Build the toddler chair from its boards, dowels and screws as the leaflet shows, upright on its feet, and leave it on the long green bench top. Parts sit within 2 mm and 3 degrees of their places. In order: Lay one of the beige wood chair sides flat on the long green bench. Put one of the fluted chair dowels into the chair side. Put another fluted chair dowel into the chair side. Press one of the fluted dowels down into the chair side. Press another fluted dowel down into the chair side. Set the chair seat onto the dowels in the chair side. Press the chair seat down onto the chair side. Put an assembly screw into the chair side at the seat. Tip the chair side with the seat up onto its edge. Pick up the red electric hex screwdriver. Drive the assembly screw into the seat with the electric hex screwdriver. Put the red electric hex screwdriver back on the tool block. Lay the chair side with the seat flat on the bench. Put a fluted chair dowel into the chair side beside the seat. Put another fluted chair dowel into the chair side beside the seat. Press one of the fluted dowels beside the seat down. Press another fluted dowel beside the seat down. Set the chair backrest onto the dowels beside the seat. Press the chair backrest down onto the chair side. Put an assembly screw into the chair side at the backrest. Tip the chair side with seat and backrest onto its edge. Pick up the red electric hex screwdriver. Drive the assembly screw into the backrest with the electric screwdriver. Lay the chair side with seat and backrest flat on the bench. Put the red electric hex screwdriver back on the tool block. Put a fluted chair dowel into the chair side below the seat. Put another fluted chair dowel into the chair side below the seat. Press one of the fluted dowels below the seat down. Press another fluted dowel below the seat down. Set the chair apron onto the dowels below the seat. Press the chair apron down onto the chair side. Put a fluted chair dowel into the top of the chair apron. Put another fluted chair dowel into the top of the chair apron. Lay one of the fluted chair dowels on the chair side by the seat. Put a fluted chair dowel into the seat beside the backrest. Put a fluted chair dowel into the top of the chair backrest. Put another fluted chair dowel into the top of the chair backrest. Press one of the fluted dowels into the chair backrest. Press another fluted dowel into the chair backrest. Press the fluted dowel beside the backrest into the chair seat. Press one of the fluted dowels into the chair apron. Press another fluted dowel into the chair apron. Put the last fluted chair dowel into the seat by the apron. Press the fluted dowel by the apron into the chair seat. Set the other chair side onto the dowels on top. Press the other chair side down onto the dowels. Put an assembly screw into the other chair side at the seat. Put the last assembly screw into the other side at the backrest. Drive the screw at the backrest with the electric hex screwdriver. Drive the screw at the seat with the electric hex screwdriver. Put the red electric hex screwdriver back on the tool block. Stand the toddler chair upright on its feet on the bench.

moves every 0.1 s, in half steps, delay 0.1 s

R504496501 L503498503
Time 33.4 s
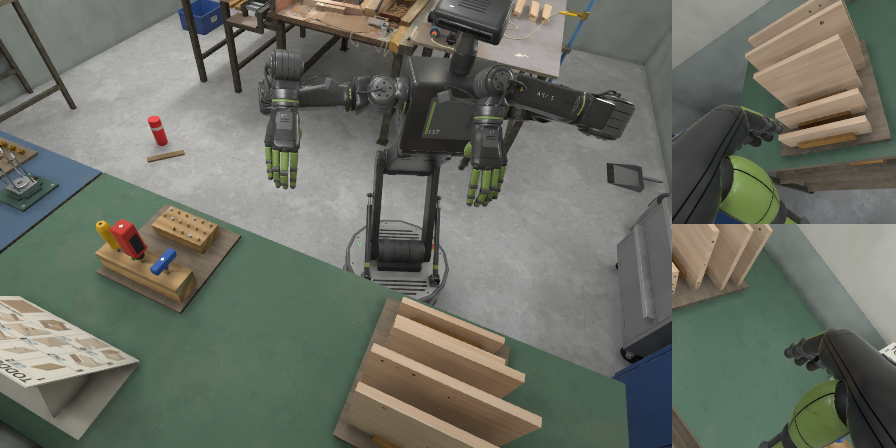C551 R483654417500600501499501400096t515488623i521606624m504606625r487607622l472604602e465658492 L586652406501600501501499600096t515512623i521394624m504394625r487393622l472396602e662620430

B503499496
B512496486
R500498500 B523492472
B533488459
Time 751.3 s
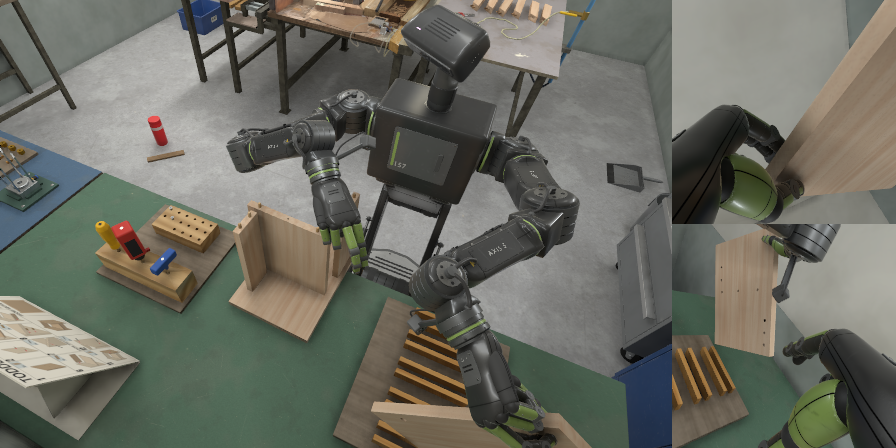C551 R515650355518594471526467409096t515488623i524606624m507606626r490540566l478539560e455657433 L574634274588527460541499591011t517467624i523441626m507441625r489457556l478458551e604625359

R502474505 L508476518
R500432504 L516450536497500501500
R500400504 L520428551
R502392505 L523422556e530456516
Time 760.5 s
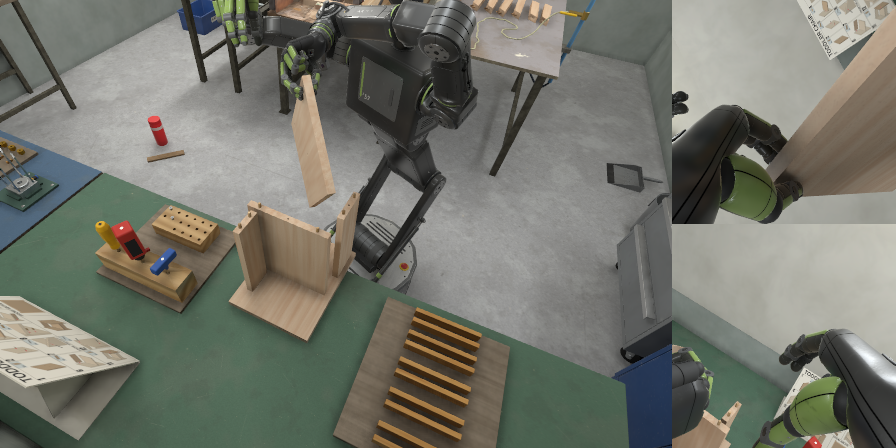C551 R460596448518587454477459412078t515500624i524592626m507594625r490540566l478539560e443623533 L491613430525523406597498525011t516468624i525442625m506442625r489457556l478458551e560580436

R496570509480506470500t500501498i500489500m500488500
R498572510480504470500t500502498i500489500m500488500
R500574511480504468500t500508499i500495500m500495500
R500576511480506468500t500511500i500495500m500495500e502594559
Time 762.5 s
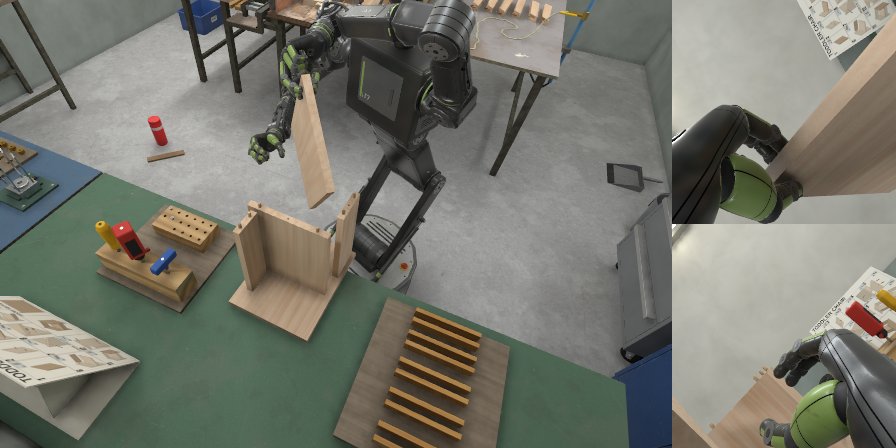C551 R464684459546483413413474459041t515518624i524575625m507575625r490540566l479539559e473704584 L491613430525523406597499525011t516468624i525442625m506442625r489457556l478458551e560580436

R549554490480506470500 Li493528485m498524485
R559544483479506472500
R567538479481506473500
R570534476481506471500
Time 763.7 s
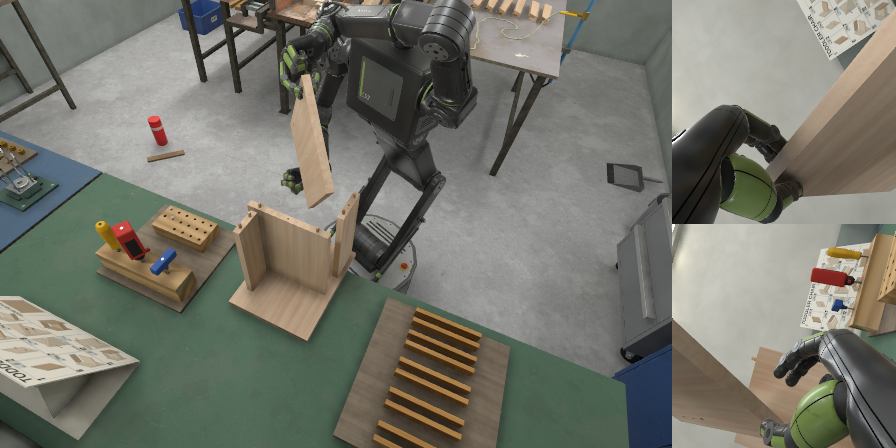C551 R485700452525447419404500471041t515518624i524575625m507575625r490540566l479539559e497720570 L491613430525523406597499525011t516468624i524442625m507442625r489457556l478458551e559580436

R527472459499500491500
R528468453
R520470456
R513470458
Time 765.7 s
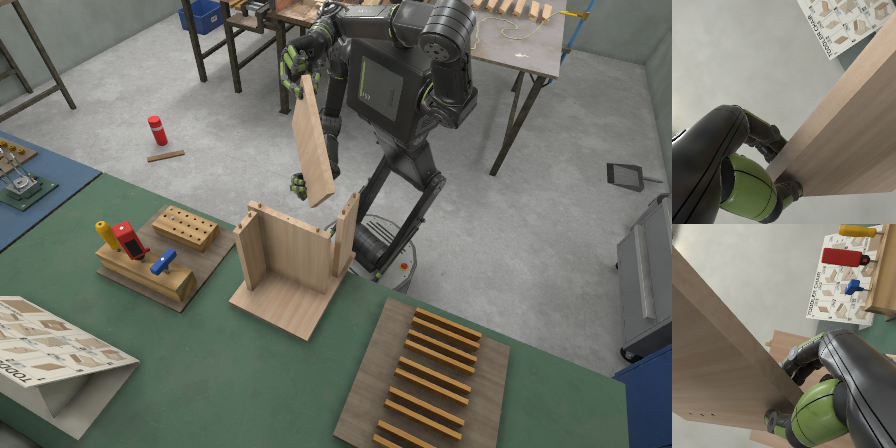C551 R491691437523446419405504470017t515529624i524561625m506561625r490540566l479539559e507723556 L491613430525523406597499525011t516468624i524442625m507442625r489457556l478458551e560580436

Rt501508498i499496499m500496498
Rt503529488i497487494m499488493r500500498l500500498 Lt504453472
Rt506545475i495479489m498480487r500500497
Rt507548470i495475487m498477485l500500497
Rt507548470m498475485r500500497
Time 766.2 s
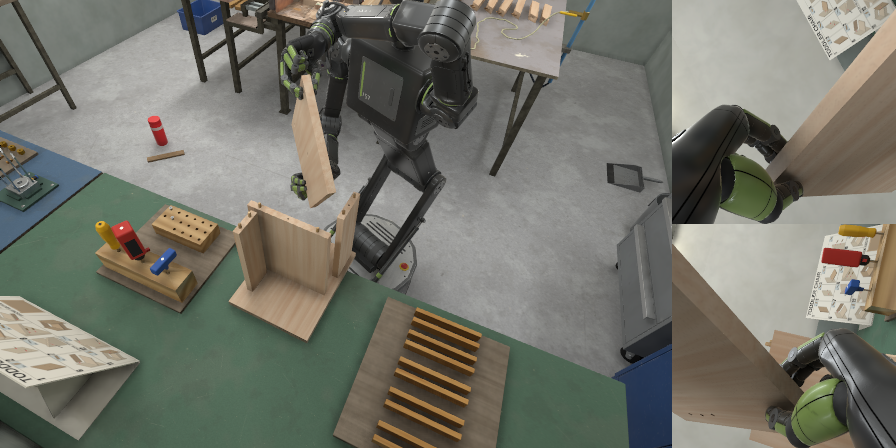C551 R491691437523446419405504470012t515532624i526558625m507559624r491540564l479539558e507723556 L491613430525523406597498525011t516468624i524442625m507442625r489457556l478458551e560580436

Rm497476486r500500497l501501498
Ri493474487l501501498
Ri494474487r500500497l500501498
R499498502
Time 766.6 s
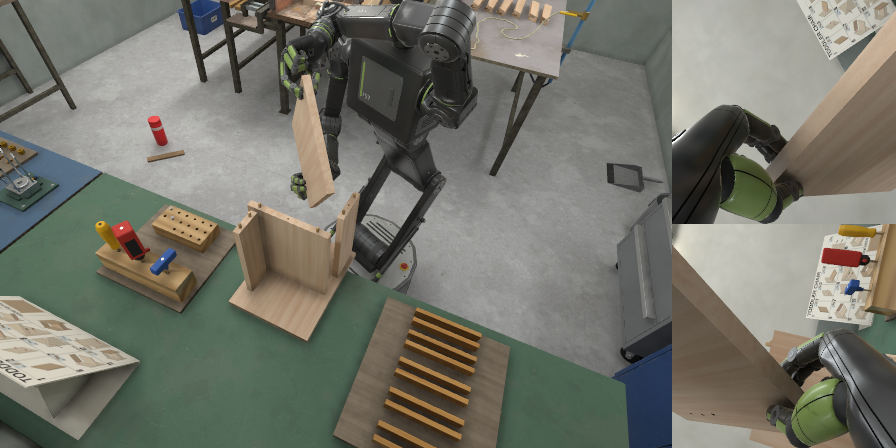C551 R491691437523446419405504471011t515533624i525559625m507559625r491540561l479540555e507723556 L491613430525523406597498525011t516468624i524442625m507442625r489457556l478458551e560580436

R497498501t508547470r499500497l500500498
R497498501500500500500
R498498499r500501498l500501498
R498498499
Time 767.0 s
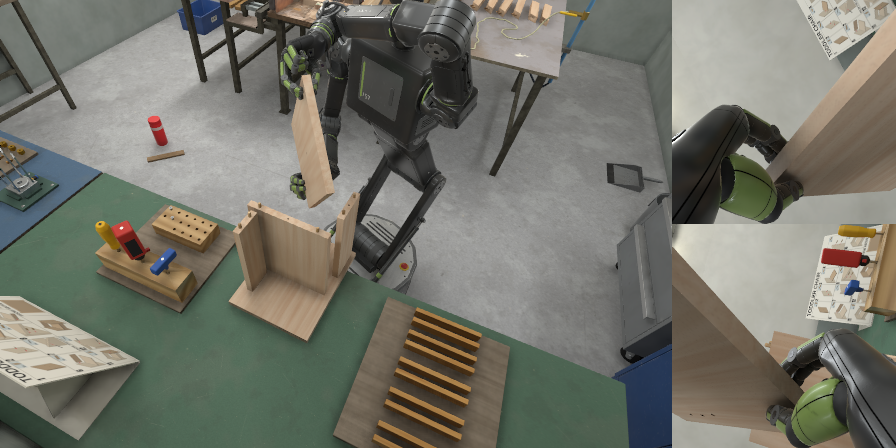C551 R490691437523446419405504471011t515533623i525559625m507559625r490540558l479541553e507723556 L491613430525523406597498525011t516468624i524442625m507442625r489457556l478458551e560580436

R497498501
Rm497475485r499502499
R499498502
hold
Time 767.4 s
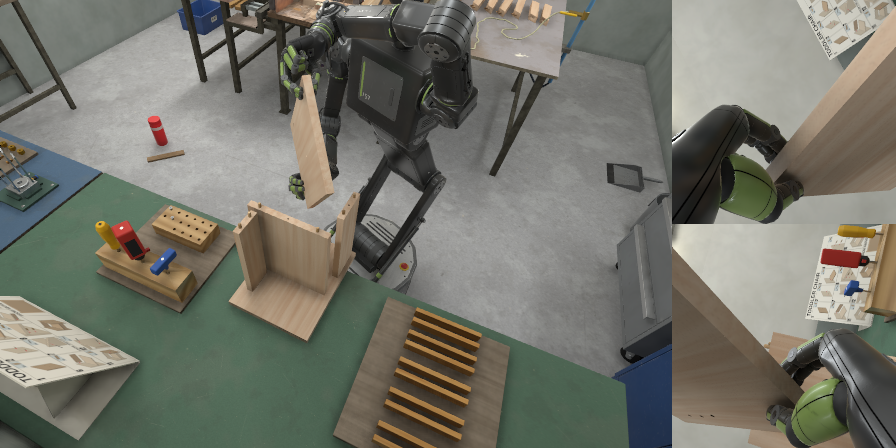C551 R489691437523446419405504471011t515533623i525559625m507559625r490541556l478542551e506723555 L491613430525523406597499526011t516468624i524442625m507442625r489457556l478458551e559580436

hold
hold
Re487500499
Re464496498
R504496501e448490496
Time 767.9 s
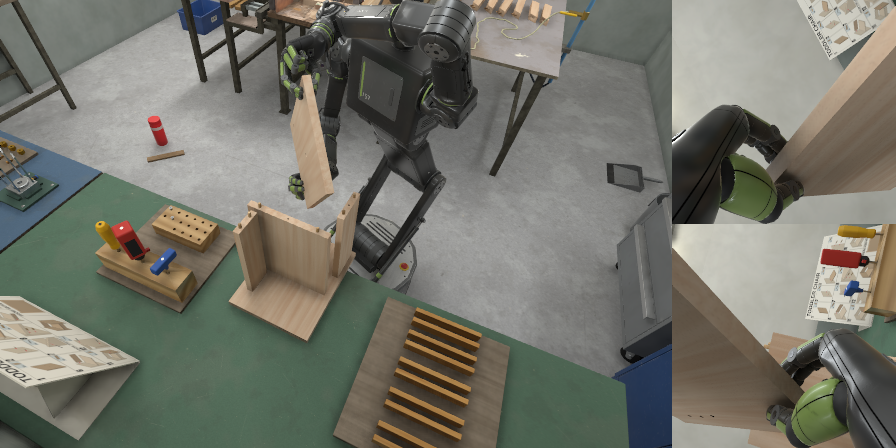C551 R489691437523446419405504471011t515533623i525559625m507559625r490542556l478542551e505723555 L491613430525523406597499526011t517468624i524442625m507442625r489457556l478458551e560580436

Re440486493 L501494503
Re438484492
R496494505503504503500e447484494 L507492499501502503500
R483482510507512514500 L519484486508510512500
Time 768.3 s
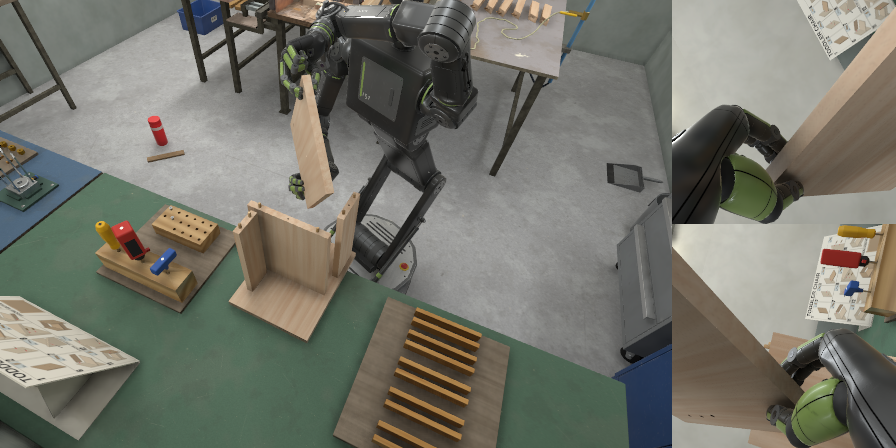C551 R489691437522446419404504471011t515533623i525559625m507559625r490542556l478542551e493720554 L491613430525523406597499525011t516468624i524442625m507442625r489457556l478458551e560580436

R472472517513518522500 L530478478513518522500
R471466519516520526500 L535476471516520526500
R473464519516520526500 L534478468516522526500
R473462519516520526500 L530482467514522525500
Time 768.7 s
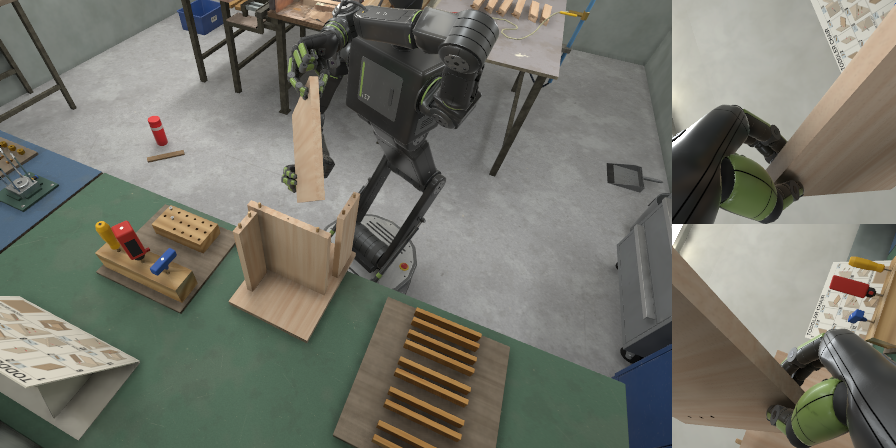C551 R484686439520456412402493482011t515533623i525559625m507559625r490542556l478542551e490719557 L495610425511533406598510515011t516468624i524442625m507442625r489457556l478458551e571582427

R472462521516522524500e497498514 L529486466514520525500
R472462521516522524500 L527488465516520524500
R474460522516522526500 L525490465516520524500e578552451
R478460522514520525500 L523492464514520525500e577558458
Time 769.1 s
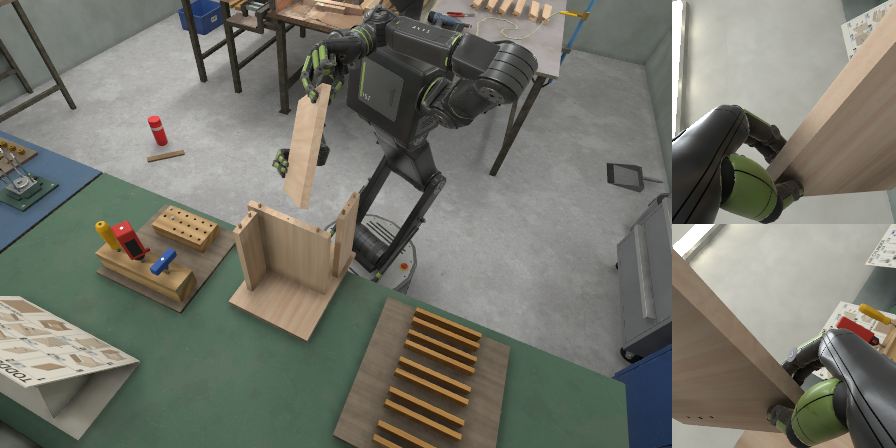C551 R478679443513470405403476495011t515533623i525559625m507559625r490542556l478542551e489719561 L500609418489544411596528502011t517468624i524442625m507442625r489457556l478458551e588591414

R481458520514522525500 L521494463513520527500e574566461
R481458520516522526500 L518498462514520525500e571574464
R482456519516522526500 L515500458514520525500e568576471
R484458517514522523500 L511504457514520525500e565578479
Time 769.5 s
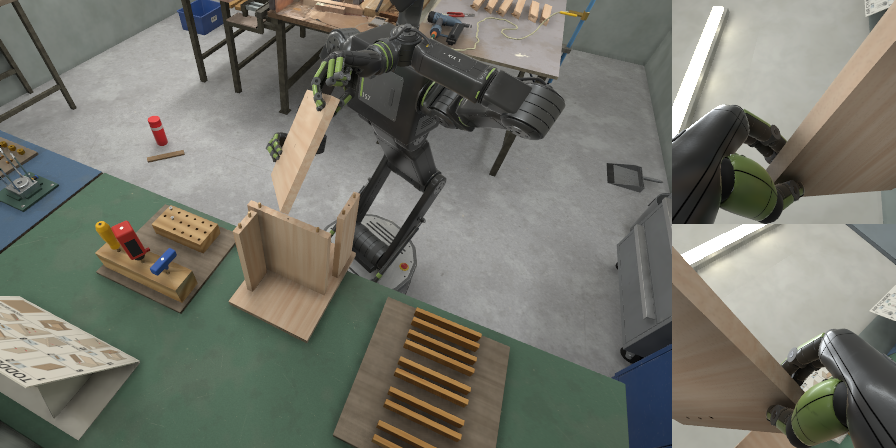C551 R473671446503483402410457505011t515533623i525558625m507559625r490542556l478542551e487718561 L503609410467550420589546492011t517468624i524442625m507442625r489457556l478458551e604605405

R484458517514522523500 L508506458514522525500e562576486
R487458516516522526500t510547470r500501500 L506510457514522525500e555572492
R490458515516522526500 L503512456513520527500e548564498
R490460513514522525500 L498514456513520527500
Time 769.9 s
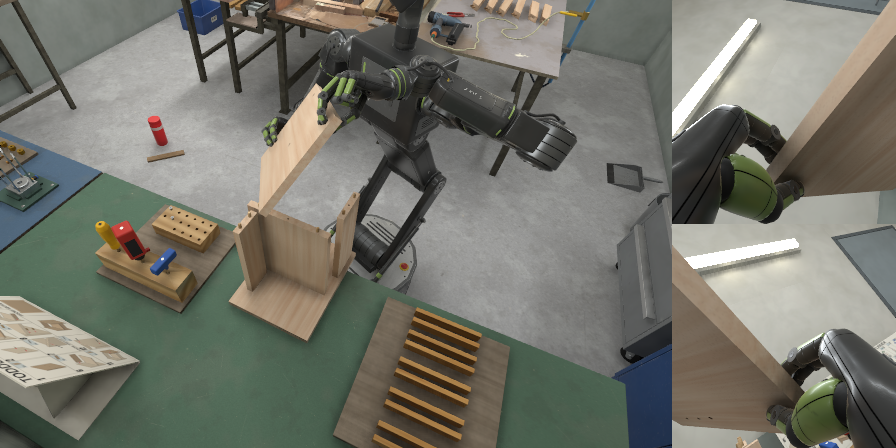C551 R470663449490494401421440512011t515533623i525558625m507559625r490542556l478542551e482716559 L503612400446550432577562485011t517468624i524442625m507442625r489457556l478458551e617621402

R491462512514522525500 L496518455516522526500
R494460510514522525500 L493520452516522526500
R495462507514522525500 L489524452514520525500
R496466505513522522500 L486524455513518522500
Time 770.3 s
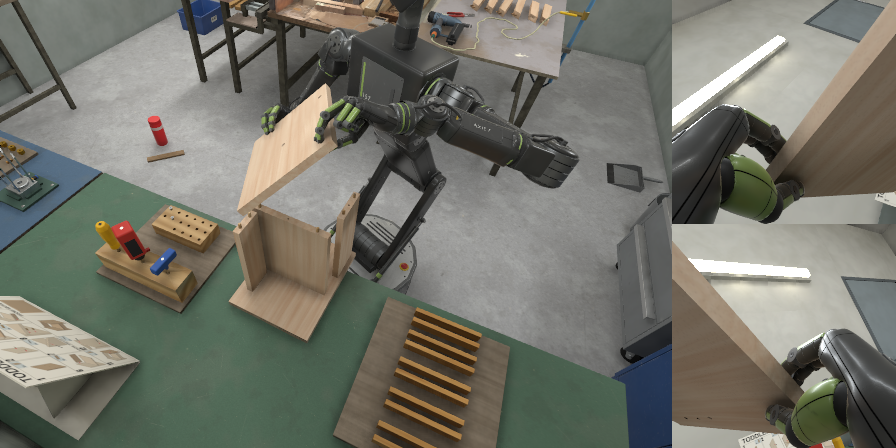C551 R468655450475501403436425515011t515533624i525558625m507559625r490543556l478542551e477714555 L501617391427545448561578483011t517468624i524442625m507442625r489457556l478458551e624633402

R498470506511520520500 L486524460511518522500
R499474504508516518500 L485522468510516517500
R499478504505512515500 L486518475507512514500
R500480504506512513500 L487512480506510513500t501453472
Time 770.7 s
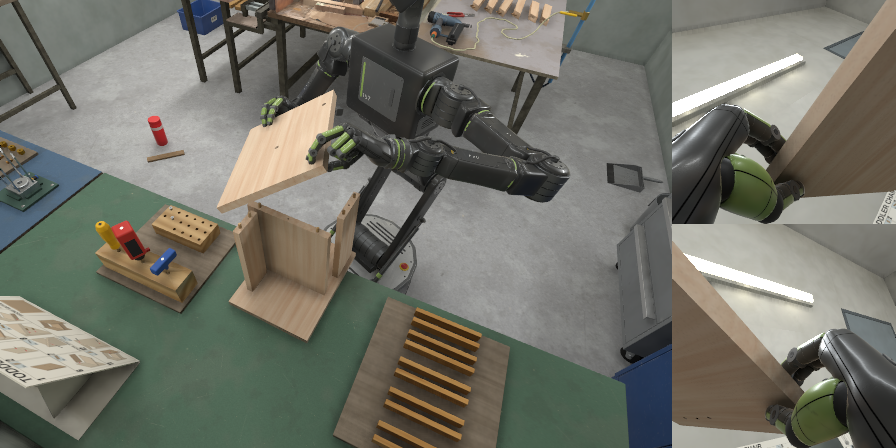C551 R467650449462505408450415516011t515532624i525558625m507559625r490543556l478542551e475712549 L497622383415537462546587483011t517468624i524442625m507442625r489457556l478458551e623642401

R501480503506512513500 L485514479508510512500
R502478501506512513500 L482516475509512514500
R503476499507514516500 L479522472510514517500
R505476498508516518500 L477526467512514518500e432614507
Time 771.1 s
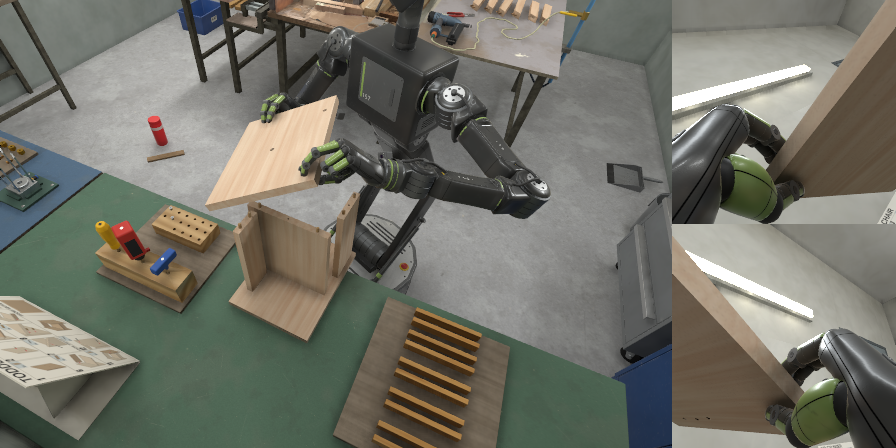C551 R467647448454506412460409514011t515532624i525558625m507559625r490543556l478542551e473710545 L494626379409530471536592484011t517468624i524442625m507442625r489457556l478458551e617655399

R507474494509518521500 L471528465513516520500e414618515
R507472492510520523500e488484461 L464534462516518524500e399608522
R508470490512522524500e486480460 L459536462517520528500e390588527
R511468489513522527500e490480460 L457534463515522528500
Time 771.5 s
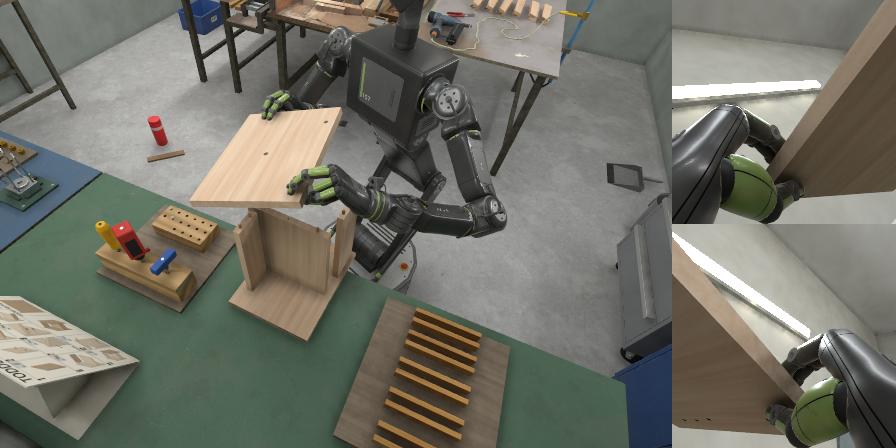C551 R467644446442506419476403510011t516532624i525558625m507559625r490543556l478542551e471708539 L487632372403519485521597489011t517468624i524442625m507442625r489457556l478458551e601678402

R512472487513522527500 L453534466515522528500
R514474486511522526500 L454530471516520526500
R509480493506514517500 L470516484512512518500
L488502497505504509500
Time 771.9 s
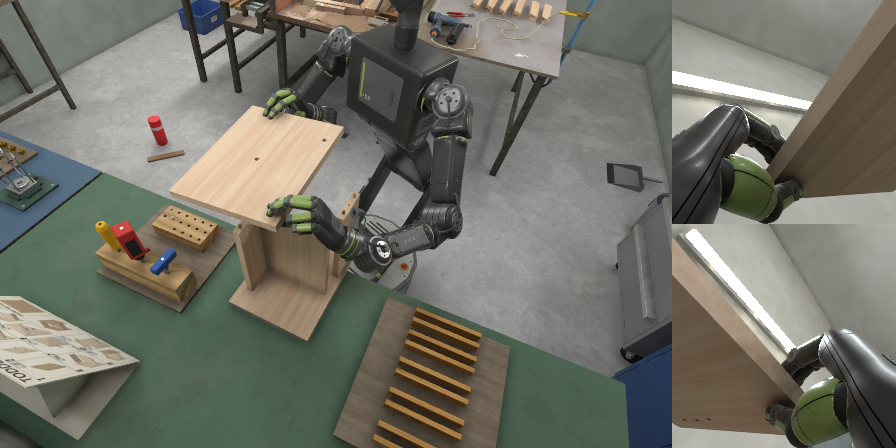C551 R468639442429503430495400501011t516532624i525558625m507559625r490543556l478542551e470705531 L478639364400501502501600498011t517468624i524442625m507442625r489457556l478458551e579687407

hold
hold
R503490508
B496507500
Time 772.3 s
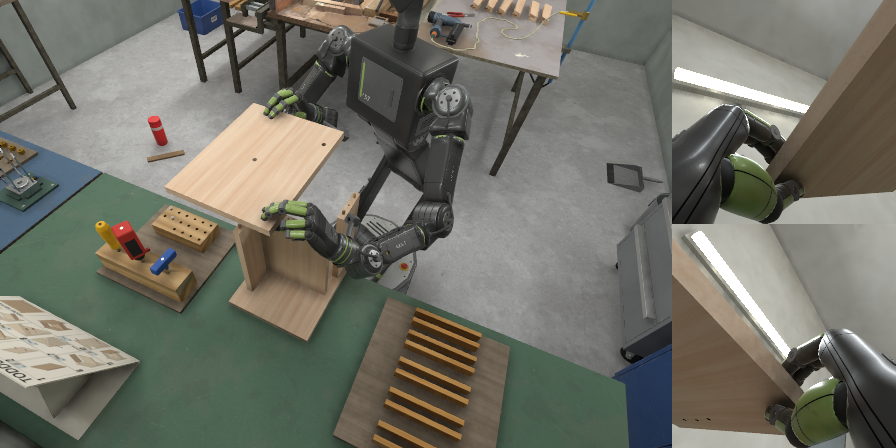C551 R469639441428501431498400500011t516532624i525558625m507559625r490543556l478542551e470704530 L476640364400498504498600500011t517468624i524442625m507442625r489457556l478458551e576687407

B490520500
B485533499
B482539499
B483536500
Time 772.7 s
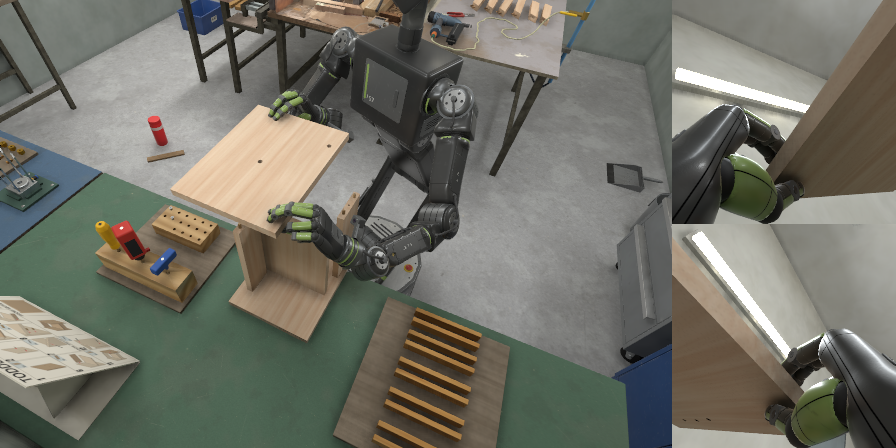C551 R474639439427502431498400500011t516532624i525558625m507559625r490543556l478542551e478704527 L481640362400499504499600500011t517468624i524442625m507442625r489457556l478458551e583687404

B488526500
hold
hold
Lm498523486
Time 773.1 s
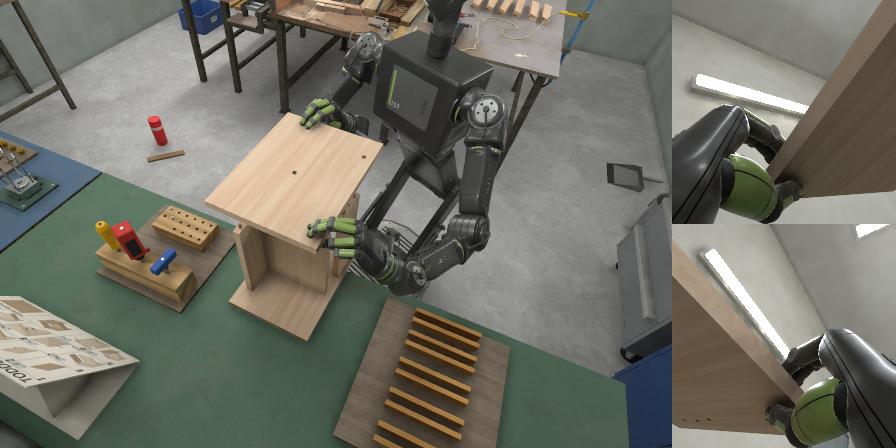C551 R491638432428501431499400499011t516532624i525558625m507559625r490543556l478542551e489704522 L498640354400498504498600500011t517468624i524442625m507442625r489457556l478458551e594687399

hold
hold
hold
hold
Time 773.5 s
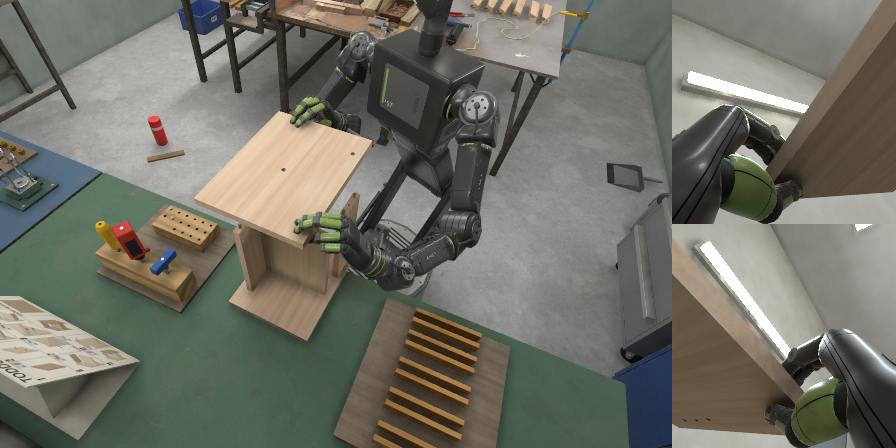C551 R486639434427502431498400500011t516532624i525558625m507559625r490543556l478542551e489704522 L493640357400499504499600500011t516468624i524442625m505442625r489457556l478458551e594687399

hold
hold
hold
R495528502499498504500 L499522504499498504500
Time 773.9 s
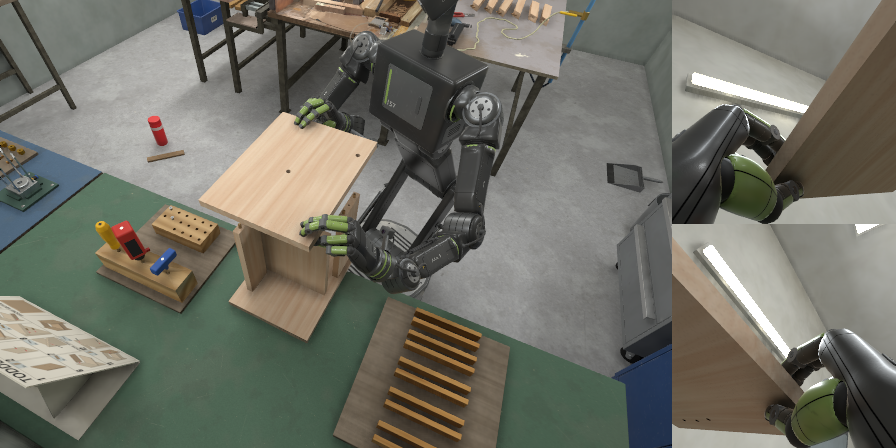C551 R487639433427502431498400500011t516532624i525558625m507559625r490543556l478542551e489704522 L495640356400498504498600500011t516468624i524442625m505442625r489457556l478458551e594687399

R492554499497498507500 L499548502498498506500
R491556501495498507500 L495554502498498506500
R494540504496498505500 L492538503498500506500
R496522505497498503500 L495522507500500504500
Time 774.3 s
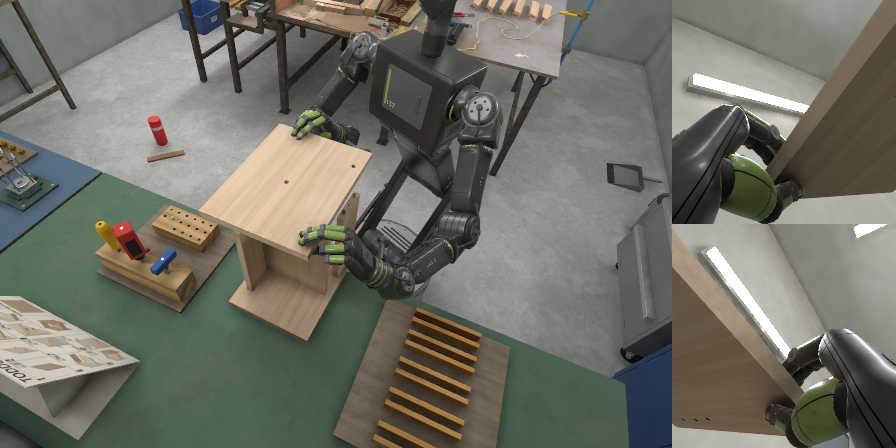C551 R485648432428499430501400500011t516532624i525558625m507558625r490543556l478542551e489706529 L494648355400496503496600498011t516468624i524442625m505442625r489457556l478458551e592690402

R500508504 L498508506500500504500t501453472m500522487
R502502505 L500502506
R500502504 L500502504
R500504504 L500504504
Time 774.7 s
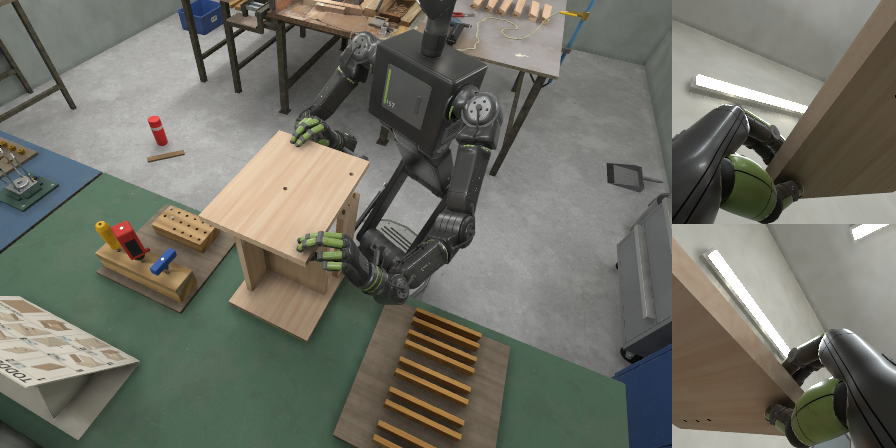C551 R485652432429498430502400501011t516532624i525558625m507558625r490543556l478542551e489707531 L493652355400494503494600498011t516468624i524442625m505442625r489457556l478458551e590692403

R500506504 L500504504
R500508504 L500506506
R500510504497500501500t508547471 L500510506
R500516504 L500518504
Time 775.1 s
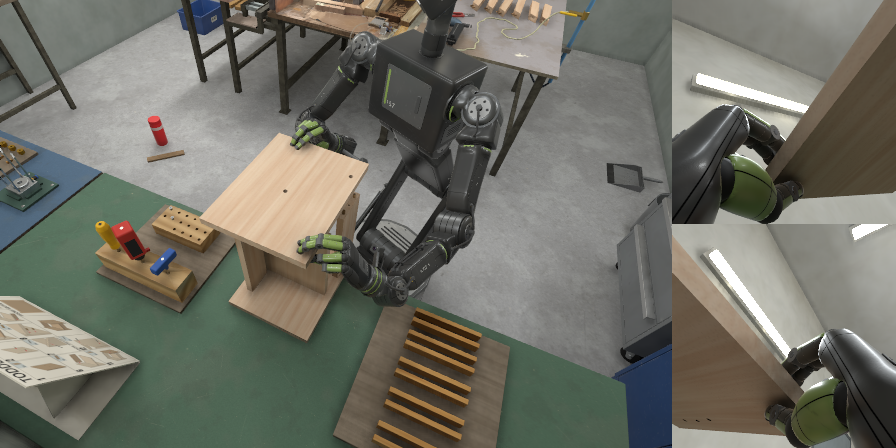C551 R484655432429498430502400501011t516532624i525558625m507558625r490543556l478542551e489708532 L493654355400494503494600498011t515468624i524442625m505442625r489457556l478458551e590692404

R500526504499500502500 L500526504
R500536504 L500536506
R500540504 L501540507
R500526504 L501526507
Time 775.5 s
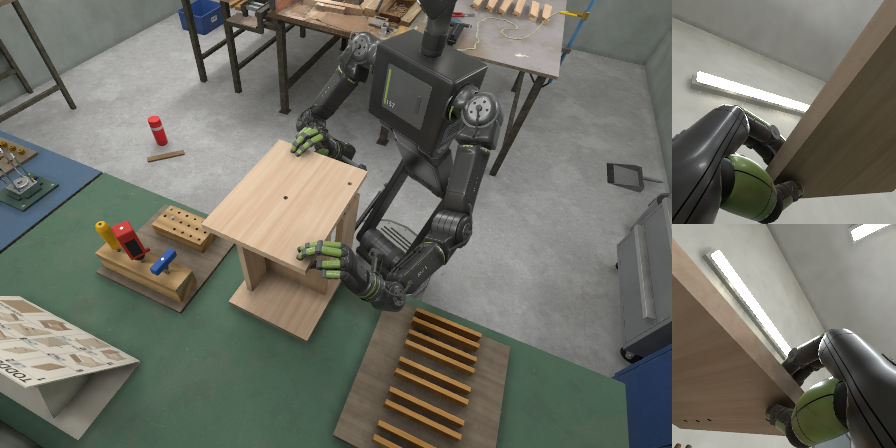C551 R484661433429497430503400501011t515532624i524558625m507558625r490543556l478542551e490709535 L493661355400494503494600498011t515468624i524442625m505442625r489457556l478458551e589693405

R501508503
hold
L500494504497500501500
hold
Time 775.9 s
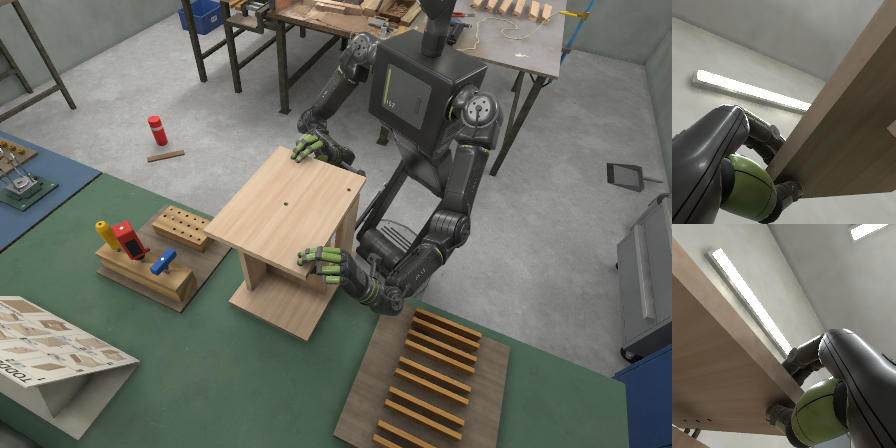C551 R484665433429497430503400501011t515532624i524558625m507558625r490543556l478542551e491709536 L493665355400494503494600499011t515468624i524442625m505442625r489457556l478458551e589694406

hold
R504504500497500501500 L504500501497500501500
R509512495496502500500 L506506496
R507510494 L505504498497500501500
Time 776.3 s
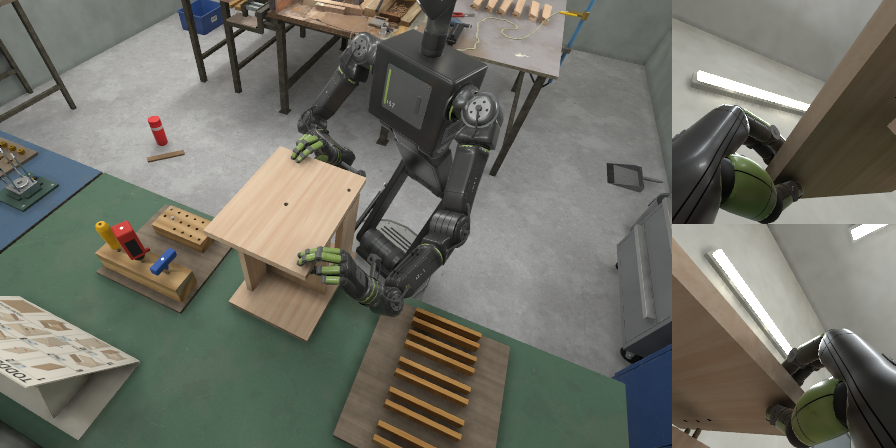C551 R484666432429497430503400502011t515532624i524558625m507558625r490543556l478542551e491710536 L493665355400494503494600498011t515468624i524442625m505442625r489457556l478458551e588694406

hold
hold
hold
R502500505 L500498506
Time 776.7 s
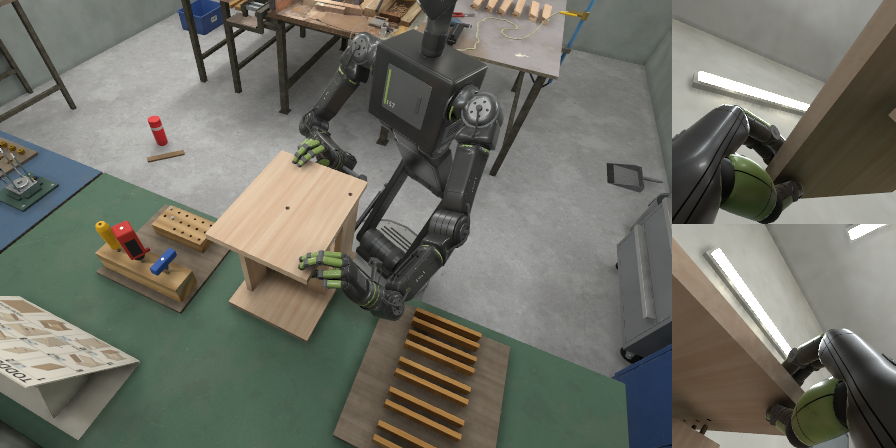C551 R485667431428496430503400503011t515532624i524558625m507558625r490543556l478542551e492710535 L494666354400494503494600498011t515468624i524442625m505442625r489457556l478458551e588693405

R502508505e496496499 L500504506496502500500
R501510503 L500508504
R501508503497500501500 L500508504
R501508503 L500508506
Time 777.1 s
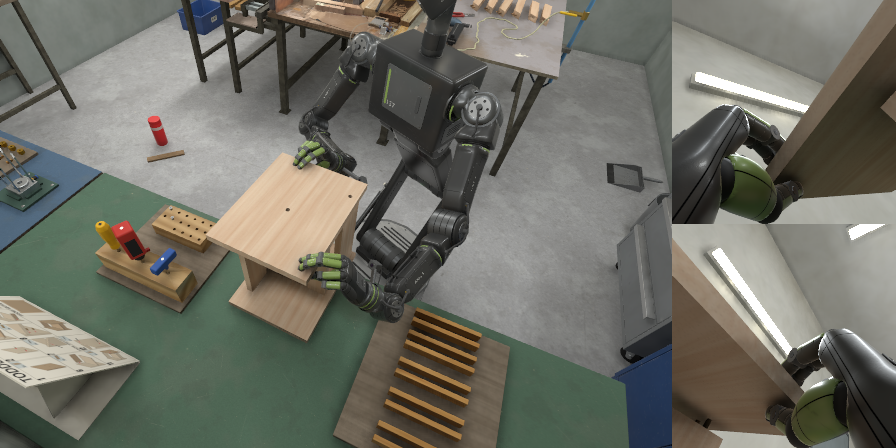C551 R485670431428496430503400503011t515532624i524558625m507558625r490543556l478542551e492710535 L493668354400494504494600496011t515468624i524442625m505442625r489457556l478458551e587692405

R500508504 L500508506
R502508505 L500508506
Ri494473486m497474484
Lt501454473i494529484
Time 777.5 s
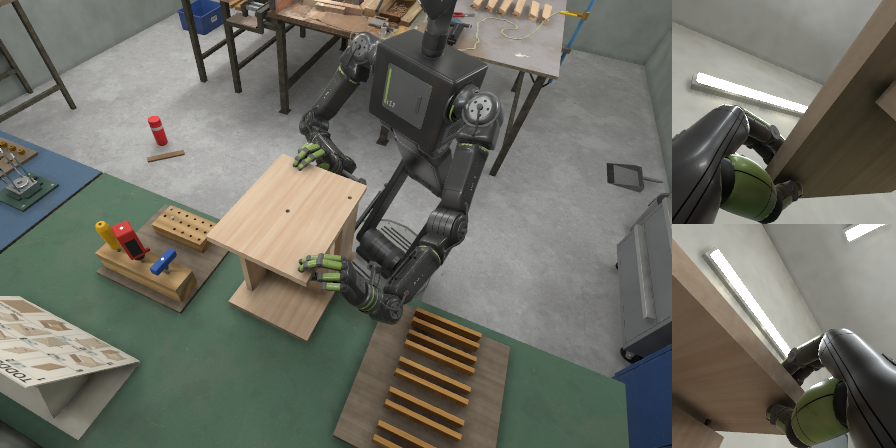C551 R485671431428495430503400504011t515533623i524559625m507559625r490543556l478542551e492710535 L493669354400493504493600496011t515468624i524441626m505442625r489457556l478458551e586692405

hold
R501504503 L500504506
R501496503 L500498506
R500488504 L500490506
R500482504 L500482506
R500476504 L500476506
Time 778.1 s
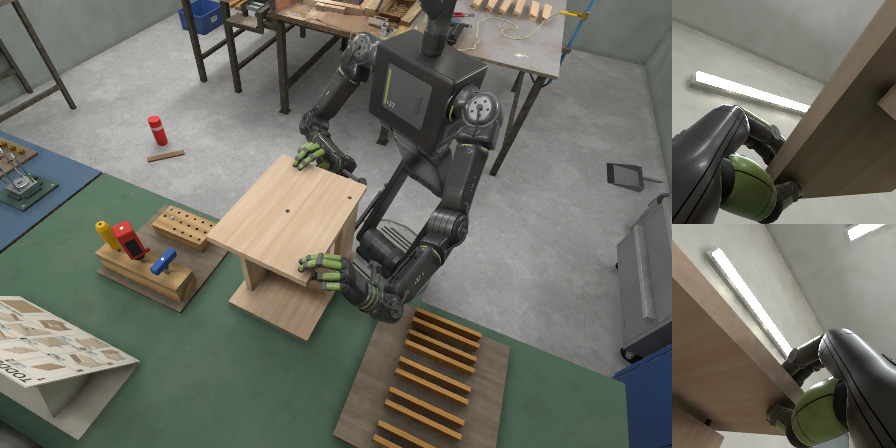C551 R485670431428496430503400503011t515532624i524557625m507558625r490543556l478542551e492710535 L493669354400494504494600497011t515469624i524443625m505443625r489457556l478458551e586692405

R502476505t509549470i495476487m498477485 L501476507
hold
hold
hold
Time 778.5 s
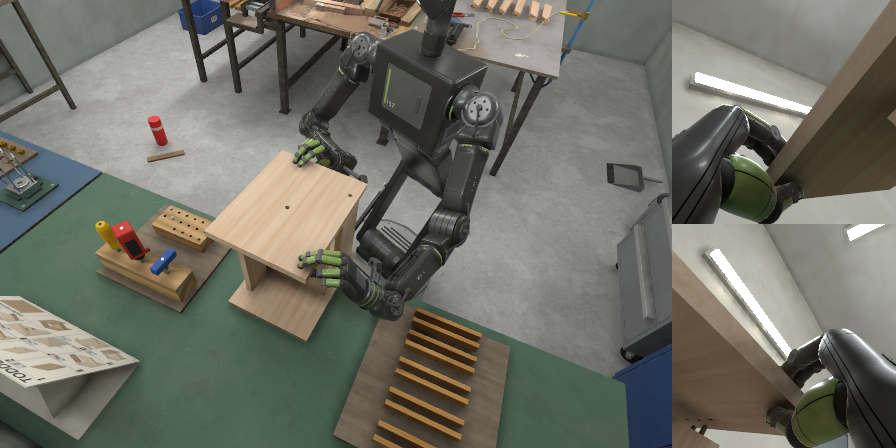C551 R485668432428496430503400503011t514531624i524556625m506557625r490543556l478542551e492710535 L493666354400494504494600496011t515470624i524443625m505444625r489457556l478458551e587692405

R498498499501500498500 L500500500501500498500
R499498497501500496500 L501502498501500496500
hold
hold
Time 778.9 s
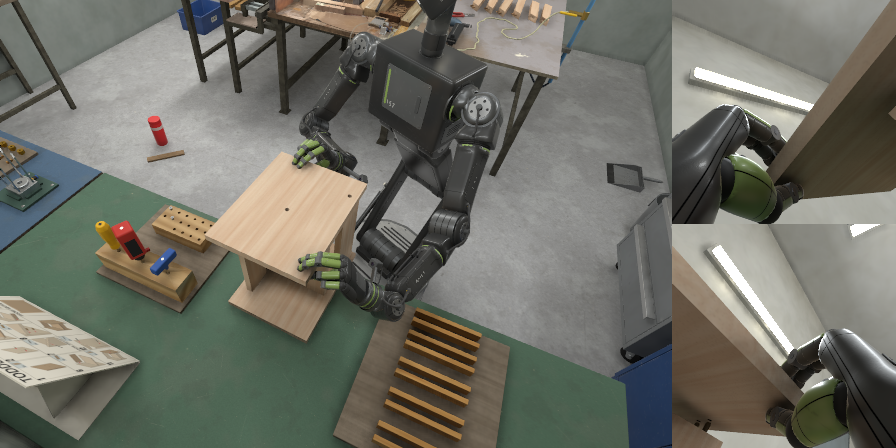C551 R485668431428498430501400502011t514530624i524556625m506557625r490543556l478542551e493710534 L493667353400496504496600498011t515470624i524443625m505444625r489457556l478458551e588692405

hold
hold
R500500504498502499500 L500496506
R501502507 L500498506496500499500
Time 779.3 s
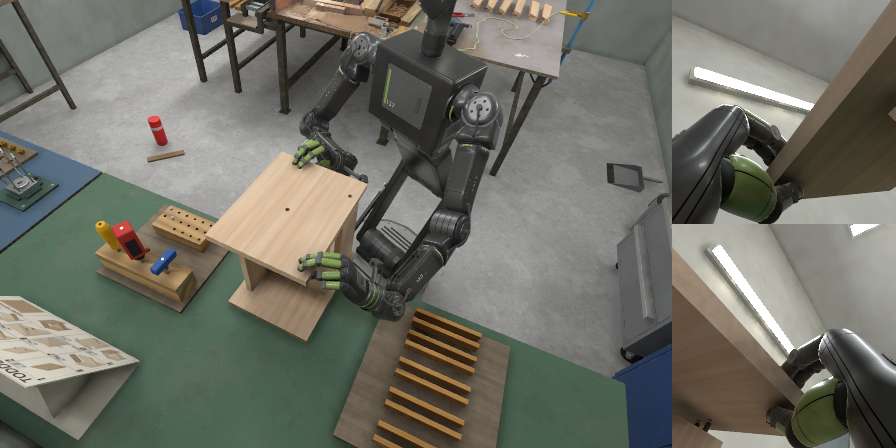C551 R485668431428498430501400502011t514531624i524556625m506557625r490543556l478542551e493710534 L493667354400496504496600498011t515470624i524443625m505444625r489457556l478458551e588692405

R502504505 L500502506
R502506505 L502504505
R500508504 L502506505t502451472m499520488
R500510504 L500508504
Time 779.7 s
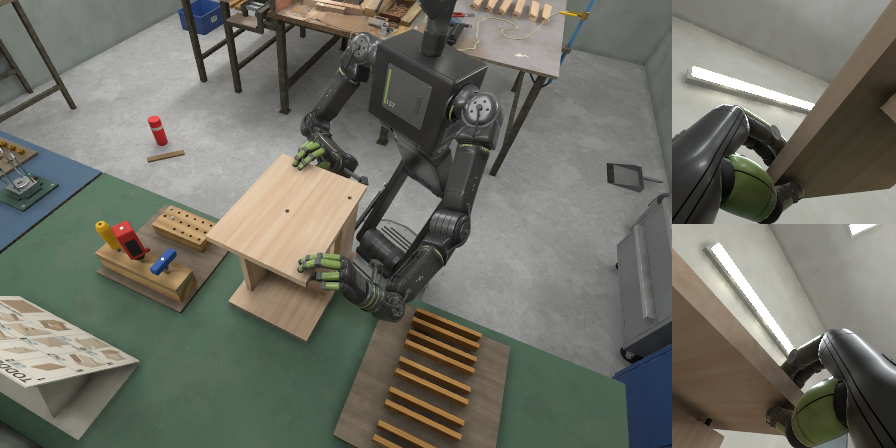C551 R485670431428498431501400502011t514531624i524557625m506557625r490543556l478542551e494711535 L493669354400496504496600497011t515469624i524443625m505444625r489457556l478458551e588692405

R500508504498500499500 L500508504
R500506504
Rm499475484
hold
Rt507539481i496480491m499480489 L501510507498500499500t500462482i495522490m498516491
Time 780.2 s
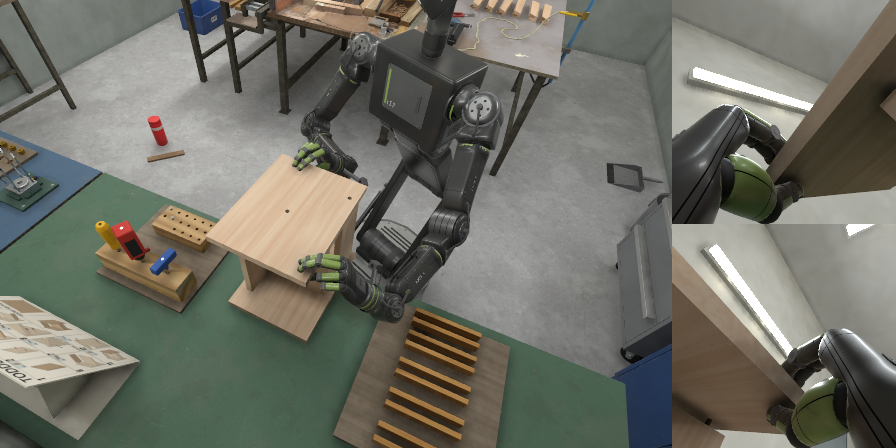C551 R485671431428497431501400504011t514532624i524558625m506558625r490543556l478542551e494711535 L493669354400496504496600497011t515469624i524443625m507443625r489457556l478458551e587692405

Rt502514496i499493498m500493497 L501508507t499486496i498508497m499506497
Rt500499500i499501500m500501500 L500506504t500501500i500499500m502499500
Rt499497500i497503500m499503500 Lt501503500i500497500m504497500
Rt500495499i499504499m499504499 Lt501505499i500496499m502496499
